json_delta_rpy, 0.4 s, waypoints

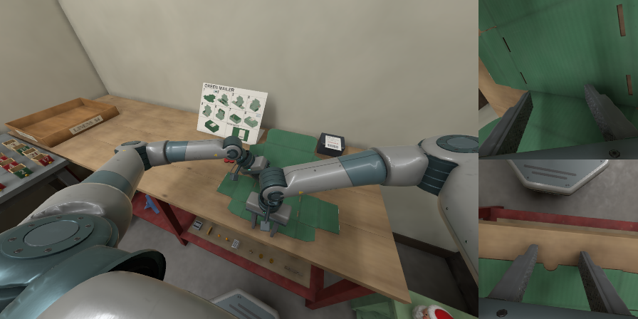R 392 72 12, -1 0 -100, -2 100 0, 59. L 581 98 42, 25 -63 -74, 13 78 -61, 76. Base. Head 26 43. Camera 125 38 596, 65 32 -68, 44 -90 0

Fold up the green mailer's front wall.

{"right": {"position": {"x": 8.9, "y": -1.0, "z": 2.6}, "rotation": {"roll": 6.4, "pitch": -0.1, "yaw": 0.2}, "grip": 0.47}, "left": {"position": {"x": -0.6, "y": 0.0, "z": -12.9}, "rotation": {"roll": -0.4, "pitch": 0.9, "yaw": 0.0}, "grip": 0.61}, "base": {"forward": 0.1, "left": 0.0, "turn_left": 0.0}}
